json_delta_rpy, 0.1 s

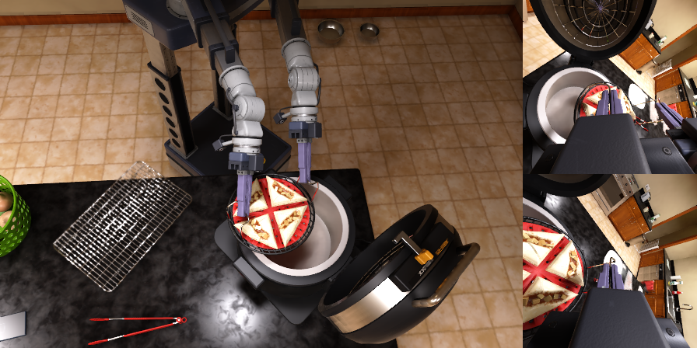R 635 -578 405, 53 -66 -53, -22 -71 67, 3. L 689 -410 404, 58 -61 -53, -22 -75 62, 3. Camera 885 -857 1299, -28 38 -88, 76 65 4

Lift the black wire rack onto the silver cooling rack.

{"right": {"position": {"x": -22.2, "y": -9.5, "z": 0.1}, "rotation": {"roll": 0.2, "pitch": -0.1, "yaw": -3.2}, "grip": 0.00}, "left": {"position": {"x": -13.9, "y": -13.4, "z": -0.1}, "rotation": {"roll": -0.2, "pitch": 0.0, "yaw": -3.2}, "grip": 0.00}}
